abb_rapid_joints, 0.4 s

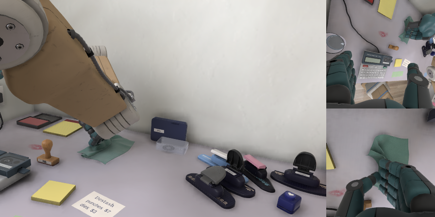R joints 39 39 69 -146 111 -44, 581 -475 49, -5 -3 -100, -74 -67 6, 0, tips 0 -11 179, 43 7 183, 14 7 183, -14 7 183, -43 7 183. L joints 74 -6 57 38 -116 106, 599 -118 235, -15 -40 -90, -40 -81 42, 156, tips 0 97 180, 43 -93 183, 14 -93 183, -14 -93 183, -43 -93 183. Torso joints 437. Camera -293 -282 426, 86 -43 -29, -43 -90 7
T_ROB_R: MoveAbsJ [39.3,39.1,69.3,-146.1,110.9,-44.3], vmax, fine, tool0;
T_ROB_R: g_MoveTo 0.0;
T_ROB_R: Set_thumb [0.0,-11.1,179.5];
T_ROB_R: Set_index [42.7,6.9,183.3];
T_ROB_R: Set_middle [14.2,6.9,183.3];
T_ROB_R: Set_ring [-14.2,6.9,183.3];
T_ROB_R: Set_little [-42.7,6.9,183.3];
T_ROB_L: MoveAbsJ [73.8,-5.7,56.8,38.3,-115.6,106.2], vmax, fine, tool0;
T_ROB_L: g_MoveTo 156.4;
T_ROB_L: Set_thumb [0.0,96.6,180.2];
T_ROB_L: Set_index [42.7,-93.4,183.4];
T_ROB_L: Set_middle [14.2,-93.4,183.4];
T_ROB_L: Set_ring [-14.2,-93.4,183.4];
T_ROB_L: Set_little [-42.7,-93.4,183.4];
Set_torso [437.0];

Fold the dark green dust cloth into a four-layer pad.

T_ROB_R: MoveAbsJ [37.4,39.4,69.6,-145.7,109.3,-44.7], vmax, fine, tool0;
T_ROB_R: g_MoveTo 0.2;
T_ROB_R: Set_thumb [0.0,8.8,169.6];
T_ROB_R: Set_index [42.7,-2.1,179.3];
T_ROB_R: Set_middle [14.2,-2.1,179.3];
T_ROB_R: Set_ring [-14.2,-2.1,179.3];
T_ROB_R: Set_little [-42.7,-2.1,179.3];
T_ROB_L: MoveAbsJ [73.8,-5.7,56.7,38.3,-115.6,106.1], vmax, fine, tool0;
